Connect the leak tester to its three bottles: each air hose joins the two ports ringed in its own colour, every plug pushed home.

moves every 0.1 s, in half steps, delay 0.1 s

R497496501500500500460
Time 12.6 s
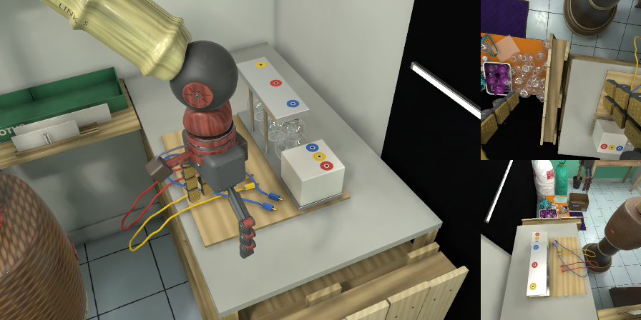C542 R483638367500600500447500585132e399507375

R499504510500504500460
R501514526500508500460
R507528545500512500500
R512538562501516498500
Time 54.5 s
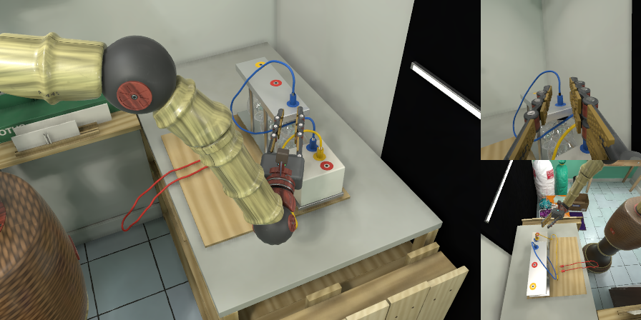C542 R516655461515477596599502485030e455579389

R448428526513476498500
R451436523513476498500
R458444521511478500500
R465454520509482499500
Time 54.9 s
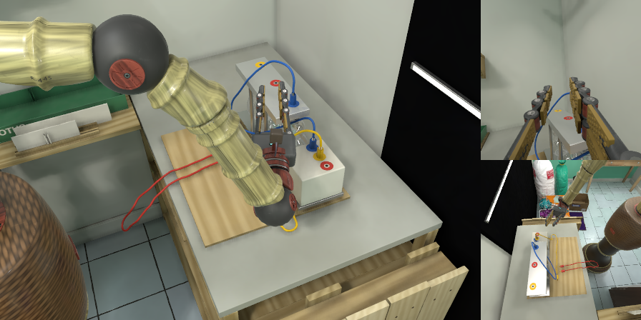C542 R507642466500469595600503501030e453573393

R474462514507488498500
R482478508504492499500
hold
hold
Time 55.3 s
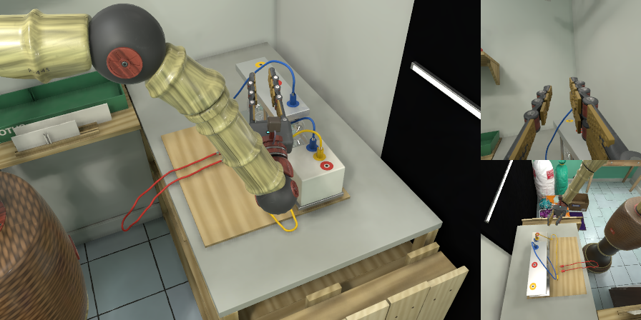C542 R503638468494466594600502507030e453572394

hold
R497504490492500497500
R496512482483498494500
R494518475476496491500
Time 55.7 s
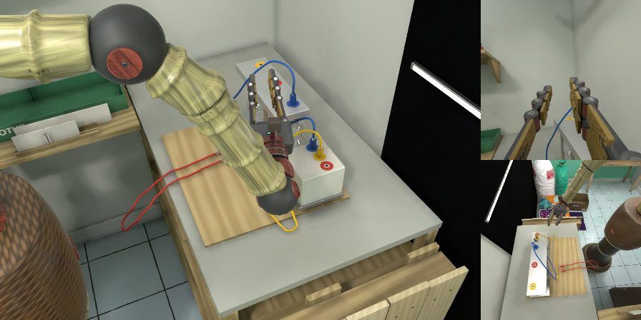C542 R503639466493471595600501508030e452570392

R492524474470494489500
R487532476465492485500
R481538483459490483500
R473542493456486480500
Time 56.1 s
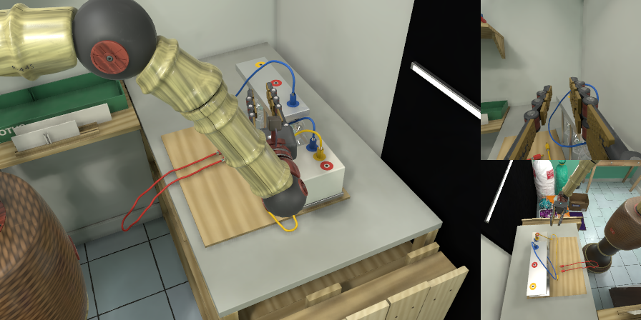C542 R501647461486495599599494514030e450563387

R467546503453482477500
R462550510452478474500
R458550517452476472500
R453552524454472469500
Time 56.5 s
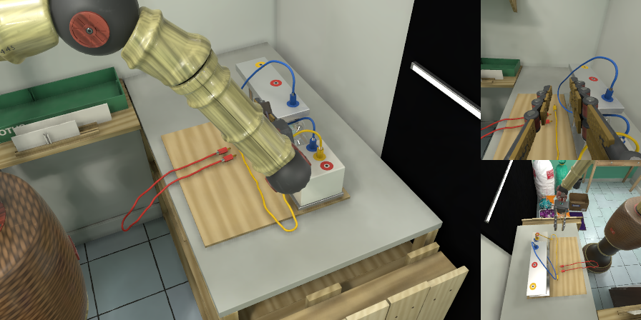C542 R494657463475531592594484531030e446554391

R449552529455466465500
R452552534458460462500
R452550538462456459500
R452550545467450456500
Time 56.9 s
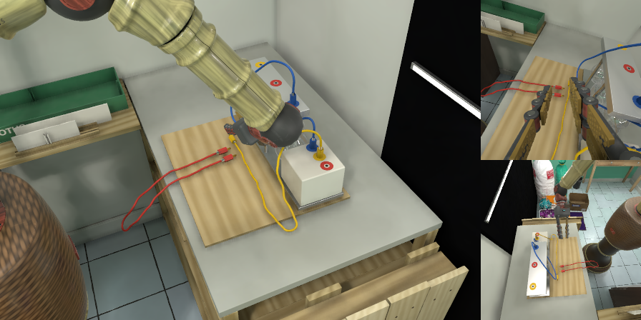C542 R485669469465563569575475561030e440548402

R454548547470444453500
R457548550476434453500
R460544554483426453500
R463546557489418454500
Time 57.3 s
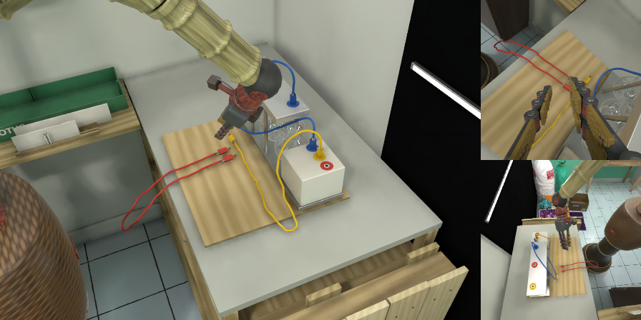C542 R476680480465585540529469591030e433547418

R468544561495412456500
R472544562500406460500
R478544562503402461500
R480546561506398464500
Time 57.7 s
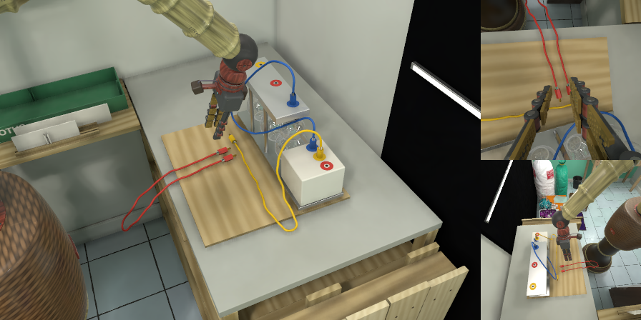C542 R470690493474595517457472586030e427552434

R485546560507398469500
R489548555507400473500
R494550553509402476500
R497548545507406479500
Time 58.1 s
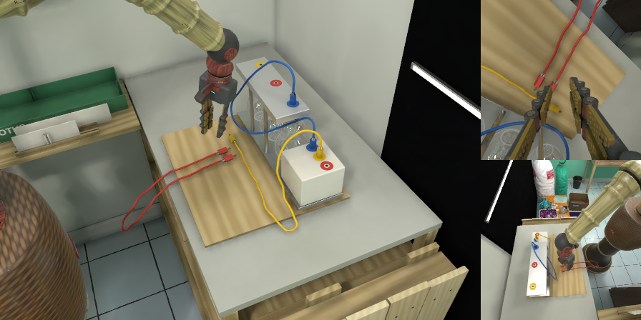C542 R468701506485599507407483532030e423561446

R500546540505414480500
R501542532504426482500
R503538527503436484500
R509532522503450486500
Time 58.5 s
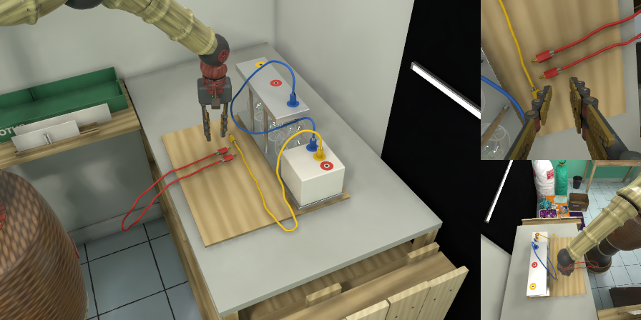C542 R468711514494600503403495476030e421570453

R520526520501466490500
R533512516500482494500
R540502514
R545496516
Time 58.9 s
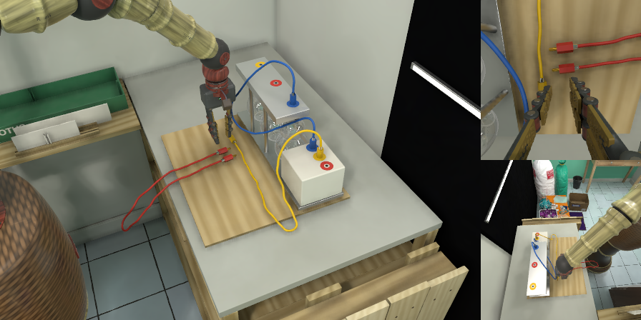C542 R474715519498600502408500460030e423577456

R541496515
R534496512
R523496508
R511494504
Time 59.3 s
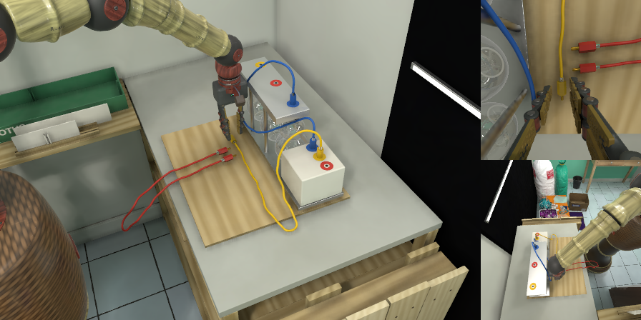C542 R482715522498600503408500460030e426582457

hold
hold
hold
hold
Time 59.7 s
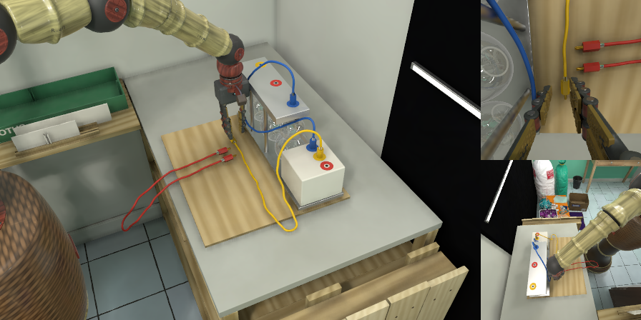C542 R482715522499600503408500461030e426582457

hold
R498502495501502503496
R494510492
R493518489499504502500
R493522489
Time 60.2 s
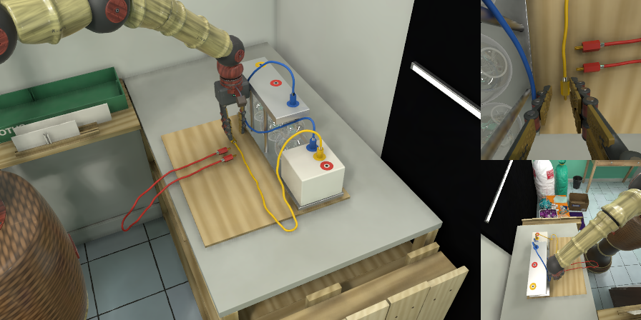C542 R482717521498600503408500462030e426584457

R496522492500502500500
R496520492502502501500
R498512495
R498506495500500500474
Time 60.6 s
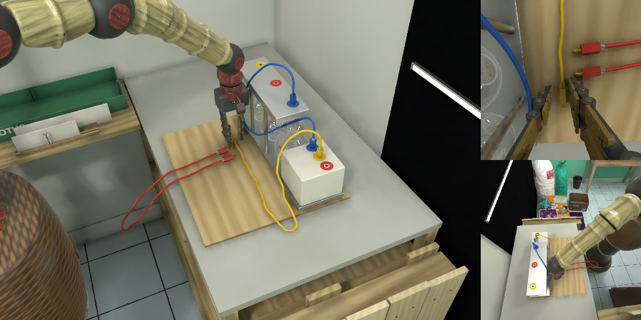C542 R481722520498600503407499463026e427586457

R499500497
R499500497
hold
hold
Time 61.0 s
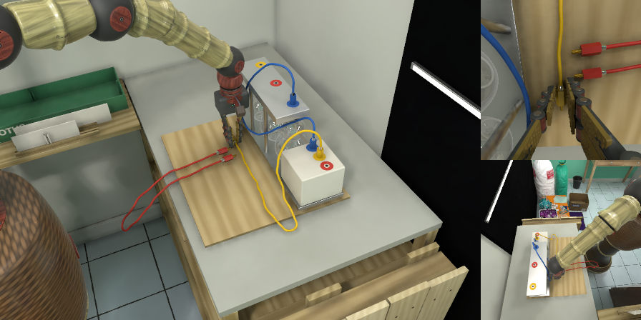C542 R481723520498600503407499463017e427587457

R491486495
R482472490
R471462487
R462464482500498500500
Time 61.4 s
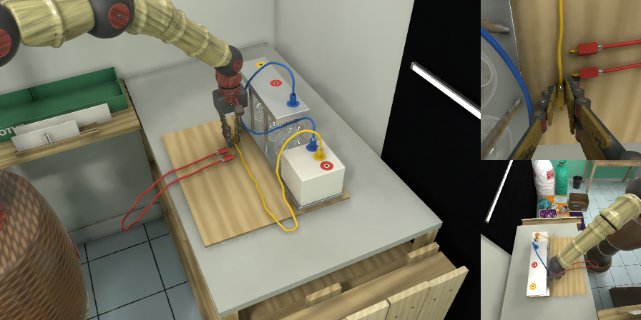C542 R479720519498600503407500463016e425581456

R458472481500498500500
R459474483499496497500
R464464487492484493500
R471446492484470486500
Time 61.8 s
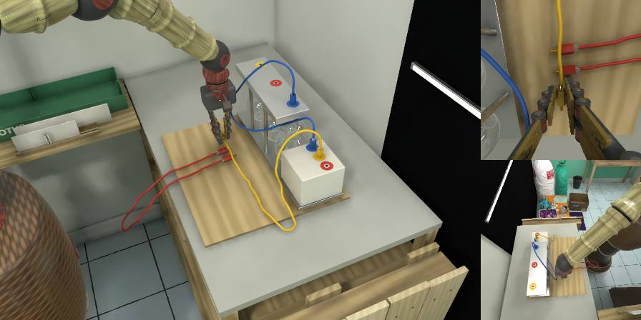C542 R471715516500600503408501461015e420572455

R481424500475462481500
R494408506469458474500
R507394515465456466500
R517388523463458461500
